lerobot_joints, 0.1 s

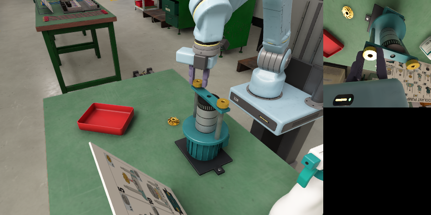R joints -24 27 -7 79 -23 88 -43, 570 181 1059, 0 0 -100, -57 82 0, 28. Torso joints 452. Camera 901 626 1364, -33 -74 -58, -90 43 -2
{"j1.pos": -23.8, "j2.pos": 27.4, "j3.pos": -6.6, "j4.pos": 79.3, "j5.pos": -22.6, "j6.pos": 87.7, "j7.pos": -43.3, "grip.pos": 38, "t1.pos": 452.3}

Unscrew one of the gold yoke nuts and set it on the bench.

{"j1.pos": -19.3, "j2.pos": 26.7, "j3.pos": -0.2, "j4.pos": 80.3, "j5.pos": -25.1, "j6.pos": 87.5, "j7.pos": -68.3, "grip.pos": 0, "t1.pos": 452.3}
